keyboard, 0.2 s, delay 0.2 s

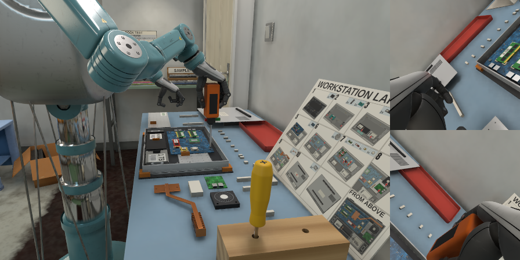R 55 173 832, 1 100 2, 97 -1 24, 36, tips 15 20 124, 21 71 125, 4 71 125. L -107 259 1152, 0 100 -1, -100 0 -8, 28, tips 16 -17 107, 16 -77 107, 6 -44 74. Base. Camera 348, 0 30 95, 100 0 0

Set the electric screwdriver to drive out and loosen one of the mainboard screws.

R> r6 x15 L> x1
